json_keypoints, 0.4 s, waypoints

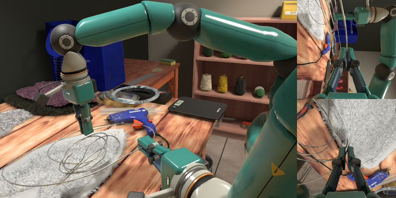R 642 -139 133, -7 -1 -100, 68 -73 -4, 4. L 490 30 179, 48 -88 0, 0 0 100, 1. Camera 504 452 446, -5 -93 -37, -100 6 -2
{"right": {"points": [651.0, -137.4, 252.9, 634.0, -130.1, 133.7, 650.1, -147.3, 132.7]}, "left": {"points": [432.4, 135.6, 179.4, 489.7, 30.1, 189.5, 489.7, 30.2, 168.7]}}

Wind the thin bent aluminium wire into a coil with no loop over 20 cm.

{"right": {"points": [638.7, -98.1, 252.1, 626.5, -93.5, 132.4, 646.5, -93.4, 132.1]}, "left": {"points": [430.4, 136.2, 179.2, 486.8, 30.3, 189.1, 486.8, 30.3, 169.1]}}
